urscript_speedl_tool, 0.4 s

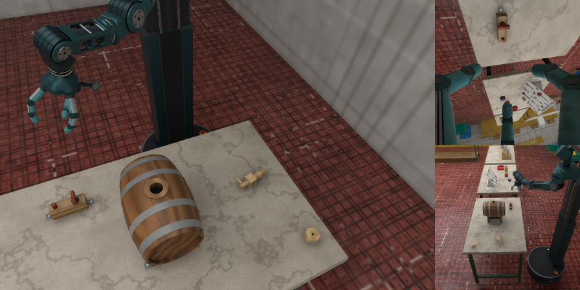R -427 645 614, -28 88 -39, -3 -41 -91, 85, tips 0 -52 153, 43 25 153, -43 25 153. Base. Camera 1015, 4 76 64, 100 -6 0

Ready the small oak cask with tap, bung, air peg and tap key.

speedl(in_tool([0.192, 0.097, -0.008, -0.18, -0.20, 0.64]), a=5)
rq_move(110)
set_thumb([0.000, 0.012, -0.003])
set_index([0.014, 0.009, 0.002])
set_middle([-0.014, 0.009, 0.002])
set_base([0.000, 0.000, 0.000])
